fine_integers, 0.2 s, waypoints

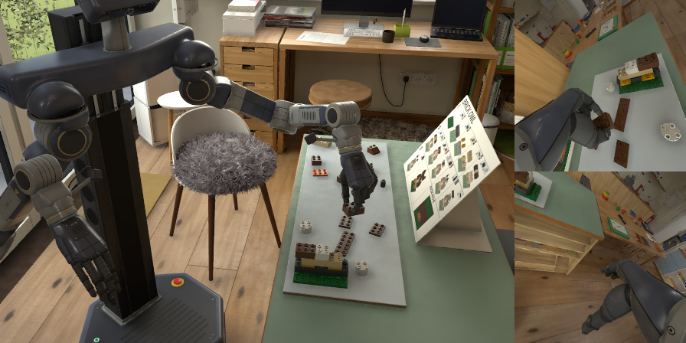R 335 -329 895, 0 0 -100, 100 1 0, 96, tips 15 -12 123, 21 106 124, 4 106 125, -13 107 122, -28 104 102. L 583 262 866, -1 0 -100, -86 50 1, 15, tips 16 -25 124, 15 -66 125, 6 -45 63, -10 -42 56, -22 -41 51. Base. Camera 1083 -692 1601, -56 65 -51, 76 65 0
33491,-32874,89482,-22128,-22295,34,9600,1495,-1203,12306,2111,10564,12424,396,10632,12533,-1254,10668,12163,-2814,10436,10223,58313,26189,86603,15635,-27208,-92,1546,1559,-2521,12425,1537,-6631,12499,634,-4502,6256,-1006,-4230,5590,-2183,-4110,5102,0,0,0

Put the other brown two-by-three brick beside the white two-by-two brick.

33466,-32854,89478,-22130,-22296,31,9600,1492,-1200,12307,2112,10562,12425,393,10631,12533,-1256,10666,12164,-2815,10434,10224,60391,20317,87379,12463,-28831,-70,39,1719,-4164,12010,1734,-5137,12038,636,-4460,6247,-1025,-4232,5585,-2136,-4096,5099,-2,7,-2
